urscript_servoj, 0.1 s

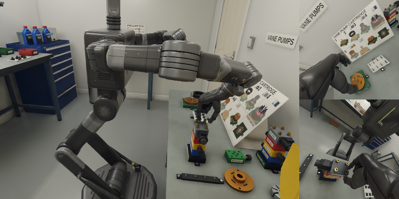R joints 101 39 -111 80 131 -97 -125, 426 -228 171, 2 1 -100, -94 33 -1, 13, tips 16 29 124, 14 70 128, 7 44 74, -10 40 66, -21 40 60. L joints 94 58 -83 132 62 -85 73, 414 190 247, 0 0 -100, -100 2 0, 72, tips 15 -3 125, 23 -90 126, 6 -91 126, -10 -40 66, -22 -39 59. Torso joints 316. Base. Camera 245 -865 530, -7 91 -41, 99 9 4
servoj([1.7692, 0.6863, -1.9436, 1.3938, 2.2861, -1.6870, -2.1766]) # right
rq_move(221) # right
set_thumb([0.016, 0.029, 0.124]) # right
set_index([0.014, 0.070, 0.128]) # right
set_middle([0.007, 0.044, 0.074]) # right
set_ring([-0.010, 0.040, 0.066]) # right
set_little([-0.021, 0.040, 0.060]) # right
servoj([1.6461, 1.0137, -1.4481, 2.3030, 1.0795, -1.4809, 1.2765]) # left
rq_move(62) # left
set_thumb([0.015, -0.003, 0.125]) # left
set_index([0.023, -0.090, 0.126]) # left
set_middle([0.006, -0.091, 0.126]) # left
set_ring([-0.010, -0.040, 0.066]) # left
set_little([-0.022, -0.039, 0.059]) # left
set_torso([0.316])
set_base([0.000, 0.000, 0.0000])

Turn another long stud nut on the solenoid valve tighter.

servoj([1.7821, 0.6906, -1.9389, 1.3943, 2.2954, -1.7167, -2.1652]) # right
rq_move(222) # right
set_thumb([0.016, 0.029, 0.123]) # right
set_index([0.012, 0.069, 0.127]) # right
set_middle([0.006, 0.044, 0.075]) # right
set_thumb([0.015, -0.002, 0.125]) # left
set_index([0.023, -0.091, 0.126]) # left
set_little([-0.021, -0.039, 0.059]) # left
set_base([0.000, 0.000, -0.0002])
